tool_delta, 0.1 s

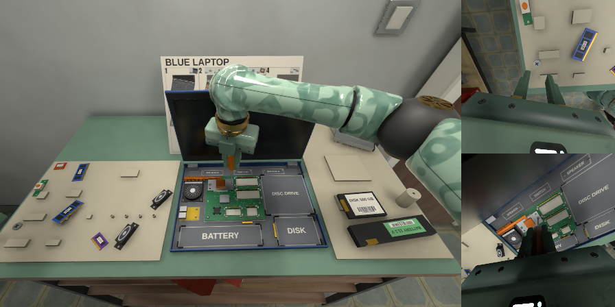R 3 400 334, 0 100 -1, 95 0 -30, 16. L -535 425 205, 0 100 0, 96 0 -28, 32. Base. Head -1 47. Camera 507, 0 74 68, 100 0 0

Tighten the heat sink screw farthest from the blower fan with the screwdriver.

R499499499499500446494 L500500500 B500500500 E499500
